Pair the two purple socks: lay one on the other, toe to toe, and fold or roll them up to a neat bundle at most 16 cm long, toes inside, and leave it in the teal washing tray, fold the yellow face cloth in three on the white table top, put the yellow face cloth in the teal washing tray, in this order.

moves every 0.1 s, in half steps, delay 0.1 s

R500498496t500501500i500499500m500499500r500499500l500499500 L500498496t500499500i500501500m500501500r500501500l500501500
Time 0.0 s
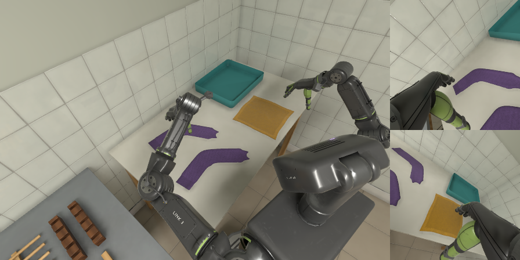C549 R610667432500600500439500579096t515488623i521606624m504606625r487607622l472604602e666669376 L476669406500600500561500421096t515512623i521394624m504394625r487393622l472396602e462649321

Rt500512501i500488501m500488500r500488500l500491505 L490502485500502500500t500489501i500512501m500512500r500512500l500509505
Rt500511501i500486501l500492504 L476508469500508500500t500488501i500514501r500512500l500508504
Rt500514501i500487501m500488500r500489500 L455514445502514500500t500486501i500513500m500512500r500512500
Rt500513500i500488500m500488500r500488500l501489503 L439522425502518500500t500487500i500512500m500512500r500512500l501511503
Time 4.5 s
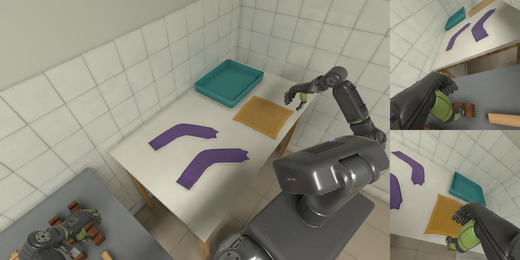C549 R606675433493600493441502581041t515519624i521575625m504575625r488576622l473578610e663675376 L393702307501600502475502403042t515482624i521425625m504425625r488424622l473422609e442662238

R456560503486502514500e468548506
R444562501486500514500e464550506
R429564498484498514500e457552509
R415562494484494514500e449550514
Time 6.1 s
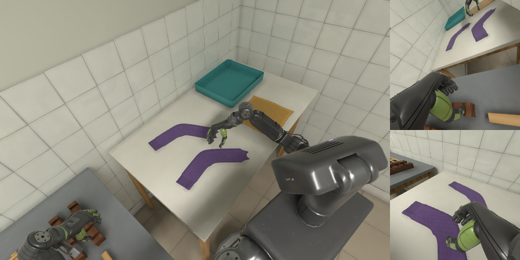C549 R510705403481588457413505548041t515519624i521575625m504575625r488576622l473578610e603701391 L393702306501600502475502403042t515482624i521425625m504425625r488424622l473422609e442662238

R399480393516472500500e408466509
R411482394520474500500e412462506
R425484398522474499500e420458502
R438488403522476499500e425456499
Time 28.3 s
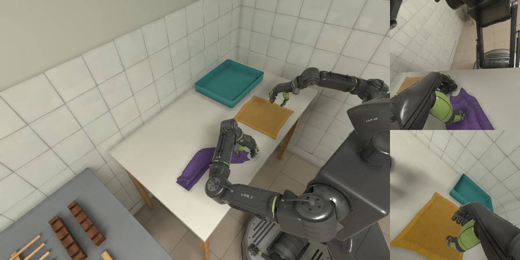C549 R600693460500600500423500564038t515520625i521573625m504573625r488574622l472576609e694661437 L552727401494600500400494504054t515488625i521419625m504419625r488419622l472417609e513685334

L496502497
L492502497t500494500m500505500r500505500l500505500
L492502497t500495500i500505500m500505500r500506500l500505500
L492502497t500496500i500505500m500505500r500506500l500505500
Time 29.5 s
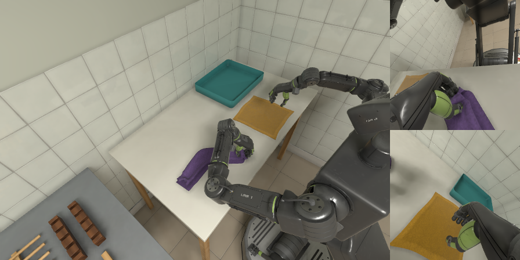C549 R600693460500600500423500564038t515520625i521573625m504573625r488574622l472576609e694661437 L549727401494600500400494504020t515471625i521434626m504438625r488440621l472436609e512684334

L494502497t500495500i500506500m500505500l500505500
L494502499t500495500i500506500m500505500r500505500l500505500
L494502499t500495500i500506500m500505500r500506500l500505500
L496502497t500495500i500506500m500505500l500505500
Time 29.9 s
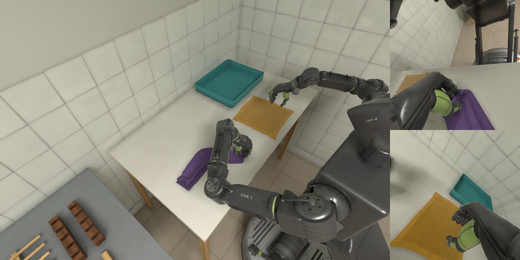C549 R600693460500600500423500564038t515520625i521573625m504573625r488574622l472576609e694661437 L547727401494600500400494504010t515466625i521440626m504443625r488446622l472441609e512684334

L496502497t500494500i500506500m500505500r500505500l500505500
Lt500494500i500507500m500506500r500504500l500505500
Lt500493499i500507499m500506499l500505500
Lt500497499i500509498m500506499l501504500
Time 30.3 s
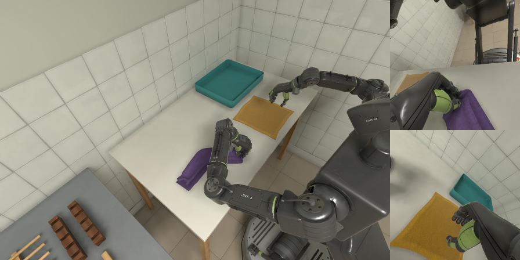C549 R600693460500600500423500564038t515520625i521573625m504573625r488574622l472576609e694661437 L547727401494600500400494504001t515463626i522445627m504448626r488452622l472448609e512684334

Lt500488496i499508497m501504498
L498504498t502478493i498511496m501506497
Lt502472489i498514494m501507496
L496492497500496498500
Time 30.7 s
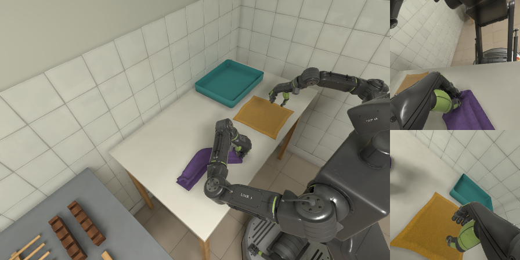C549 R600693460500600500423500564038t515520625i521573625m504573625r488574622l472576609e694661437 L546727401494600500400494504000t515462625i522447627m504449626r488453622l473451609e512684334

L489474493502492496500e487488490
L481456492501490494500
L475442491501488492500
L477444491501488492500
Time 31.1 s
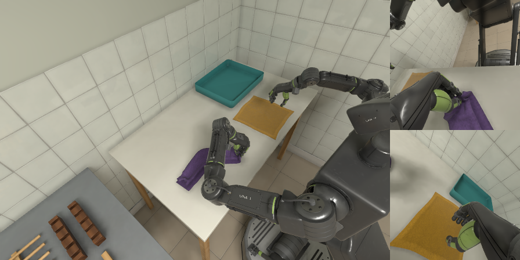C549 R600693460500600500423500564038t515520625i521573625m504573625r488574622l472576609e694661437 L543719401498600500400498497000t516461625i524447626m504449626r488453622l473451609e509681331

L479450490499488494500
L485466494500492496500
L494484497500496498500
hold
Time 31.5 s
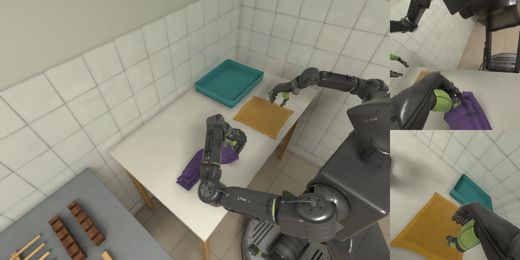C549 R600693460500600500423500564038t515520625i521573625m504573625r488574622l472576609e694661437 L540712400501600500400501491000t516461625i524447626m504449626r488453622l473451609e507679329

hold
hold
L498496496500498498500
L481486492501490494500
L462474486503482490500
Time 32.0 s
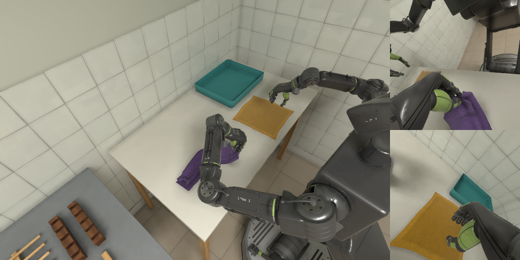C549 R600693460500600500423500564038t515520625i521573625m504573625r488574622l472576609e694661437 L539711399503600500401503487000t516461625i524447626m504449626r488453622l473451609e506679327

L445466480503474488500
L439464479504470483500
L435470478506468483500
L433476478506468483500e481494444
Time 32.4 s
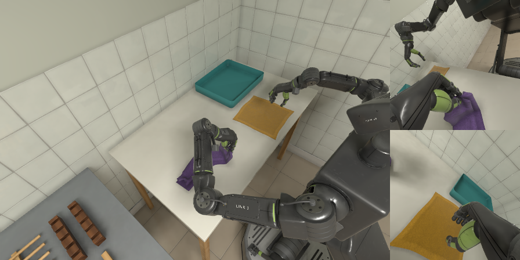C549 R600693460500600500423500564038t515520625i521573625m504573625r488574622l472576609e694661437 L528705396513599504405513470000t516461625i524447626m504449627r488453622l473451609e503678320

L431486476506468483500
L431494476508468485500
L431502476508468485500
L431508476508468485500
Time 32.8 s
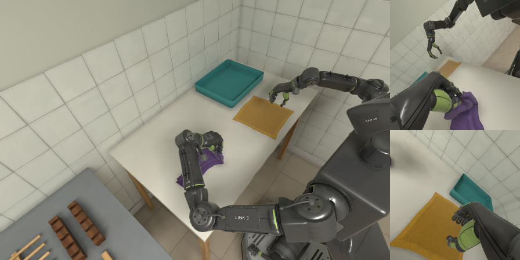C549 R600693460500600500423500564038t515520625i521573625m504573625r488574622l472576609e694661437 L514703392522596514418526450000t515461625i524447626m504449627r488453622l473451609e500678308

L433516476510468487500
L435524476513468488500
L435536476513468488500
L439542477511470489500
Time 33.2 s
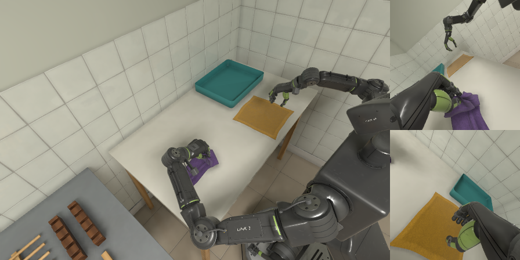C549 R600693460500600500423500564038t515520625i521573625m504573625r488574622l472576609e694661437 L499707388527592527435539435000t515461625i524447626m504448627r488453622l473451609e500682297

L451544482509476493500
L464542486507482495500
L475540489506488497500
L481536492504492498500
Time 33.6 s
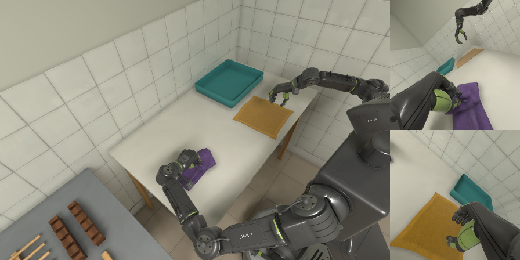C549 R600693460500600500423500564038t515520625i521573625m504573625r488574622l472576609e694661437 L489716384527589538449546428000t515461625i524447626m504448627r488453622l473451609e503687290

L489522495
hold
hold
hold
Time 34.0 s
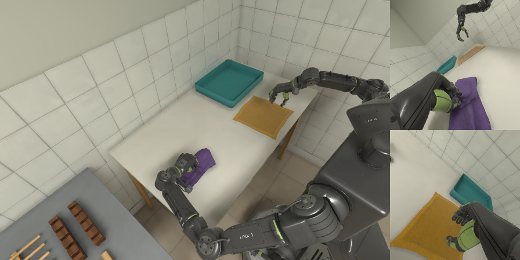C549 R600693460500600500423500564038t515520625i521573625m504573625r488574622l472576609e694661437 L487720384527588539451548427000t515461625i524447626m504448627r488453622l473451609e504689290

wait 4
L500496496
L497496492t502481493i496510496m500505497r499497500l499497501e495492495
L495496491t501498498i497497499m500493499r499489501l498488501
L495494491t501514500i499485500m500484499r499480500l498480501
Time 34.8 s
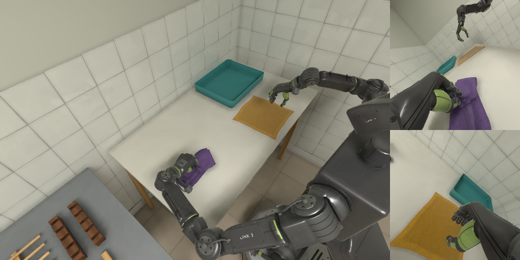C549 R600693460500600500423500564038t515520625i521573625m504573625r488574622l472576609e694661437 L487720383527588539451547427000t515461625i524447627m504448627r487452622l473450610e504688289

L495492491t501519500i499483500m501482499r500479500l501480499
L495490489496500502500t501519500i499484499m500486499r501486499
L492478483489500507500t500509500i499493499r501493499l501493499
L492466483483502512500t500501500i500499499m500499500r501499500l500498500
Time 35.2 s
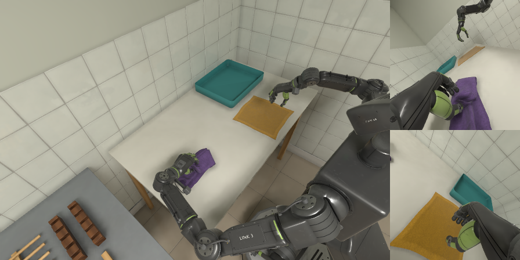C549 R600693460500600500423500564038t515520625i521573625m504573625r488574622l472576609e694661437 L485719381526589537450545426035t515478624i521428626m504428625r487429622l472428609e502685288

L508464499480510517500t500503500i500497500m500497500r500496500l500495500
L528470519478516517500
L540478535478518517500
L545486541480520518500
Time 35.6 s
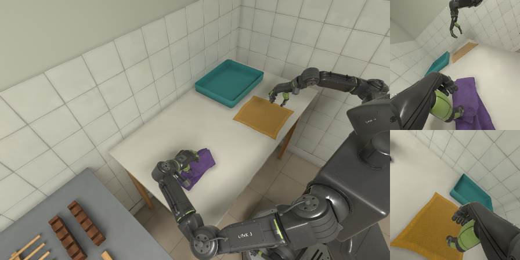C549 R600693460500600500423500564038t515520625i521573625m504573625r488574622l472576609e694661437 L487713381518595524442530425040t515481624i521426625m504426625r487425622l472423609e500681291

L550490544480522518500
L549494542482522518500
L549496542482522520500
L549498540484520520500
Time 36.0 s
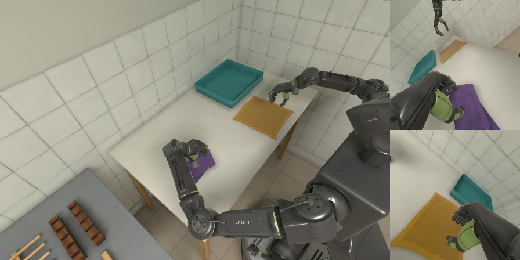C549 R600693460500600500423500564038t515520625i521573625m504573625r488574622l472576609e694661437 L497711391506600505426508433042t515482624i521425625m504425625r487424622l472422609e499677307

L551496540484520520500e506476568
L549498538484520520500
L542498535488520520500
L536500530492516517500
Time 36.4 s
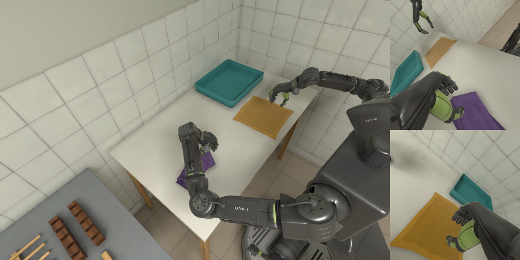C549 R600693460500600500423500564038t515520625i521573625m504573625r488574622l472576609e694661437 L507711399491599493417489445042t515482624i521425625m504425625r487424622l472422609e501672321

L522498516495510511500
hold
hold
hold
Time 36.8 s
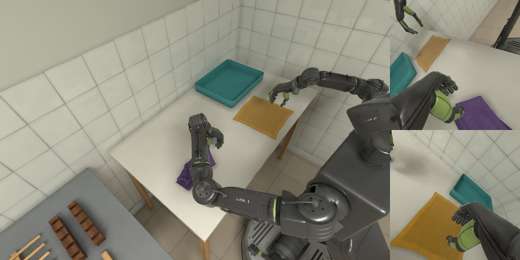C549 R600693460500600500423500564038t515520625i521573625m504573625r488574622l472576609e694661437 L511711403483598491415481451042t515482624i521425625m504425625r487424622l472422609e502671325

L500498498
hold
L498506496
L495522493
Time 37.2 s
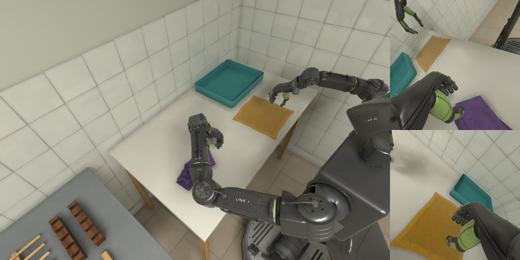C549 R600693460500600500423500564038t515520625i521573625m504573625r488574622l472576609e694661437 L511711402484598491415482451042t515482624i521425625m504425625r487424622l472422609e502672325

L491536489
L489544489
L493542491500502500500
L497536492
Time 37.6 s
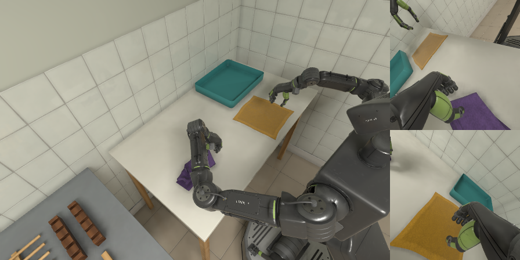C549 R600693460500600500423500564038t515520625i521573625m504573625r488574622l472576609e694661437 L508721401484598491415482451042t515482624i521425625m504425625r487424622l472422609e503676323

L500528496
L500526496
L500520498
hold
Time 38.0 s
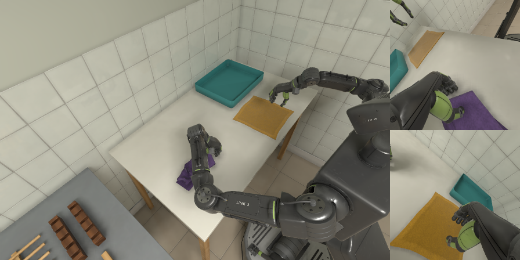C549 R600693460500600500423500564038t515520625i521573625m504573625r488574622l472576609e694661437 L508726401484598491414482452042t515482624i521425625m504425625r487424622l472422609e504678323

hold
hold
L496502497t500494500i500504500m500505500r500505500l500505500
L495502495
L493502493i500505500m500505500r500505500
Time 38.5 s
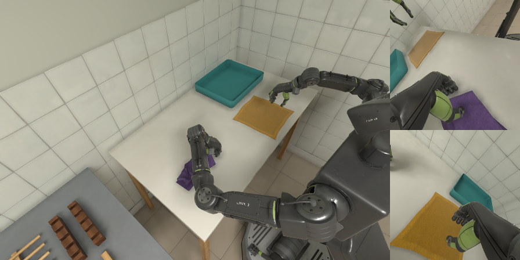C549 R600693460500600500423500564038t515520625i521573625m504573625r488574622l472576609e694661437 L508726401484598492414482452040t515481624i521426625m504426625r487425622l472423609e504678323

Lt500496500i500504500m500505500r500505500l500505500
L495502493t500496500i500504500m500505500r500505500l500505500
L495500493t500496500i500504500m500505500r500505500l500505500
L493500495t500496500i500504500m500505500r500505500l500505500
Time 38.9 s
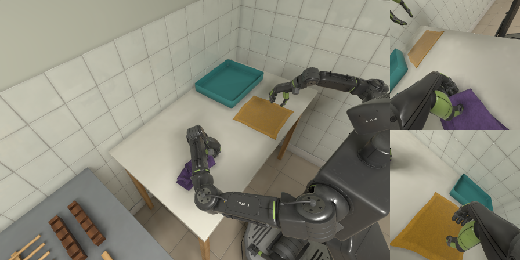C549 R600693460500600500423500564038t515520625i521573625m504573625r488574622l472576609e694661437 L507727400484598492414482452026t515475624i521433625m504434625r487433622l472431609e504678322

L493500495t500496500i500504500m500505500r500505500l500505500
L495500495t500496500i500504500m500505500r500505500l500506500
L495500495t500496500i500504500m500505500r500505500l500506500
L495500495t500496500i500504500m500505500r500505500l500506500
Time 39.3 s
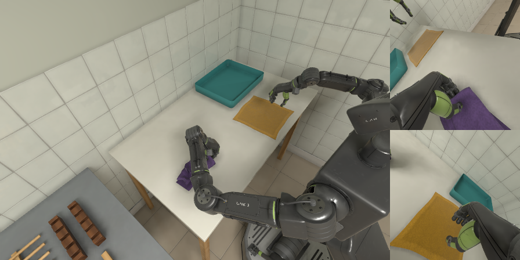C549 R600693460500600500423500564038t515520625i521573625m504573625r488574622l472576609e694661437 L506727399484598491414481452016t515470624i521438625m504439625r487439622l472438609e503678322

L495500495t500495500i500504500m500506500r500505500l501506500
L495500495t500495500i500505500m500506500r500505500l501506500
L495500495t500495500i500505500m500506500r500505500l500506500
L493500493t500494500i500505500m500507499r500506500l500506500
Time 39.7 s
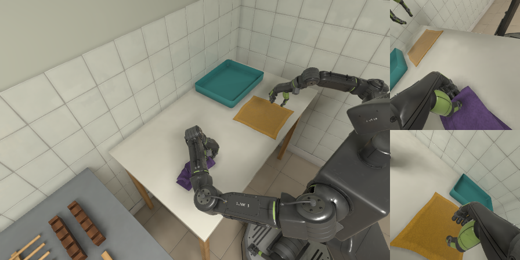C549 R600693460500600500423500564038t515520625i521573625m504573625r488574622l472576609e694661437 L505727399484598491414481452008t515466625i521442626m504445626r487445622l473445610e503678321

Lt500493500i500506500m500507499r500506500l500505500
L495502495t499497499i500507499m500507498r500505500
Li500508498m501506498
Lt500492498i500505498m501504498
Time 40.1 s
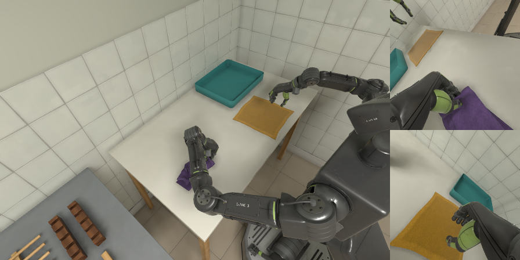C549 R600693460500600500423500564038t515520625i521573625m504573625r488574622l472576609e694661437 L505726398484598491414481452005t515467626i521446626m503449627r487452622l472451610e503678321

Lt501482495i499507497m501505497
Lt501474492i498510496m501507496
Lt502470489i498513495m501509495
L497494494500498498500
L493480491502496496500i499515494
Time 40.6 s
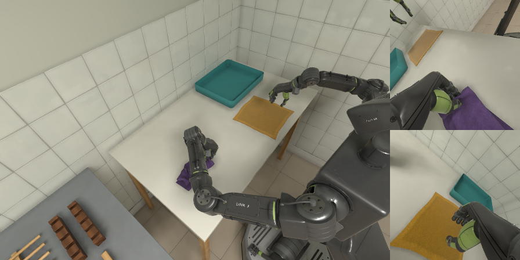C549 R600693460500600500423500564038t515520625i521573625m504573625r488574622l472576609e694661437 L504726398483598491414481452002t515464626i521446626m504448627r487452622l472451610e503678321

L488464487505494493500
L488452483507492491500
L488452483505492491500
L488458487503492492500
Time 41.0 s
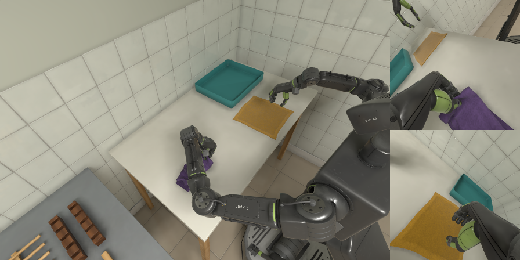C549 R600693460500600500423500564038t515520625i521573625m504573625r488574622l472576609e694661437 L503720396488599493416486448002t515464625i520445626m504448627r487452622l472451610e501676318

L493472491e493486491
R500498498 L497486494502498498500
hold
hold
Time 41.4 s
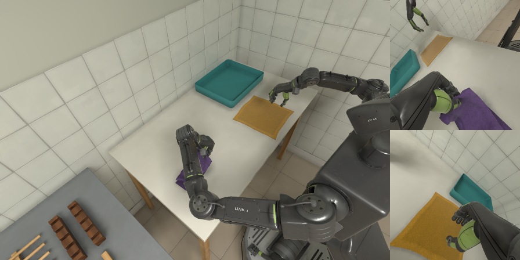C549 R600693460500600500423500564038t515520625i521573625m504573625r488574622l472576609e694661437 L501714395492600495417491444002t515464625i520445626m504448627r487452622l472451610e500674315

hold
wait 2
L488486485505492493500
L474474471510486487500
L463468458514480482500
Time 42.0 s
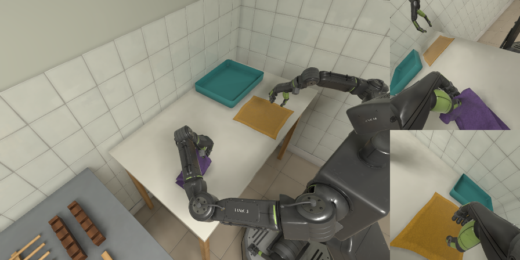C549 R600693460500600500423500564038t515520625i521573625m504573625r488574622l472576609e694661437 L500713393495600497419495441002t515464625i520445626m504448627r487452622l472451610e499674314

L460470454516478480500
L458478453518478480500
L458484451518476482500
L458494449518476482500
